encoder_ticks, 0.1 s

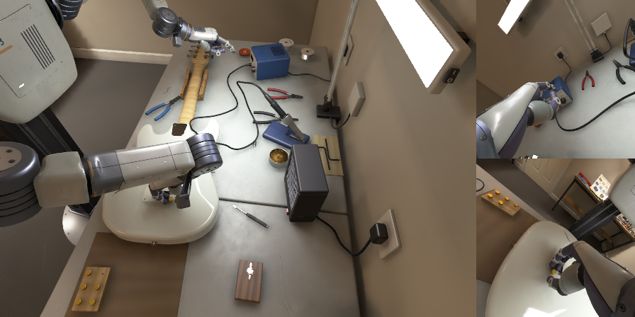R joints 88 17 -110 67 120 -99 -143, 511 -123 81, 0 1 -100, -99 -16 0, 17, tips 15 31 124, 24 63 126, 6 63 125, -10 40 66, -22 39 60. L joints 46 98 -78 135 4 -64 106, 430 464 137, 32 20 -93, -79 -48 -37, 0, tips 33 -78 94, 29 -110 121, 5 -40 64, -10 -37 59, -22 -37 54. Torso joints 642. Base. Camera 791 -405 716, -19 58 -79, 95 31 0
3050,2246,792,2814,3416,924,426,17,15,31,124,24,63,126,6,63,125,-10,40,66,-22,39,60,2570,3165,1165,3582,2097,1325,3250,0,33,-78,94,29,-110,121,5,-40,64,-10,-37,59,-22,-37,54,642,0,0,2048

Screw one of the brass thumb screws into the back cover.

3071,2204,758,2858,3303,883,217,17,16,30,125,24,63,126,6,63,125,-10,40,66,-21,39,60,2570,3164,1164,3582,2095,1325,3251,0,33,-78,95,29,-111,121,5,-40,64,-10,-37,59,-22,-37,54,643,0,0,2048
